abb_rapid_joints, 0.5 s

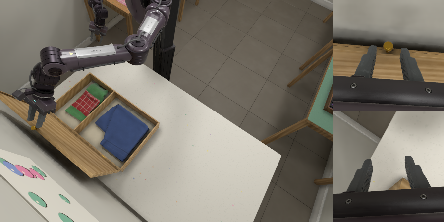R joints 6 56 -46 127 -46 -64 47, 357 -174 176, 41 0 -91, -80 48 -35, 50. L joints 96 48 -84 56 -61 -25 -65, 748 468 490, 63 30 -72, 44 -90 0, 37. Torso joints 904. Base. Camera 477 921 1208, -27 -33 -90, -88 48 9
T_ROB_R: MoveAbsJ [6.0,55.8,-46.4,126.7,-45.5,-63.5,47.3], vmax, fine, tool0;
T_ROB_R: g_MoveTo 49.9;
T_ROB_L: MoveAbsJ [95.9,47.7,-84.2,55.9,-61.2,-24.9,-65.4], vmax, fine, tool0;
T_ROB_L: g_MoveTo 36.8;
Set_torso [904.0];
Set_base [0.0,0.0,0.0];

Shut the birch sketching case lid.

T_ROB_L: MoveAbsJ [95.4,45.6,-84.9,51.7,-59.2,-24.1,-67.6], vmax, fine, tool0;
T_ROB_L: g_MoveTo 31.8;
Set_base [0.0,-0.1,0.0];
